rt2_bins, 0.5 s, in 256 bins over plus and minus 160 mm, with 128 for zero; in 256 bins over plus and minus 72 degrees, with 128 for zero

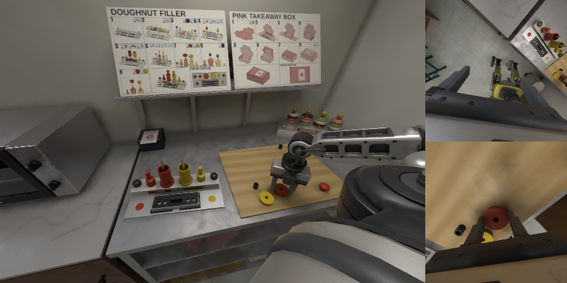R 211 -456 32, 0 0 -100, -87 -49 0, 49. L 330 199 468, 0 0 -100, 0 -100 0, 110. Base. Head -38 36. Camera 110 -54 489, 64 -49 -59, -61 -79 0

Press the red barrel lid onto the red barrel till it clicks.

0 165 171 178 128 128 139 164 128 128 128 128 128 128 0 128 128 128 128 128
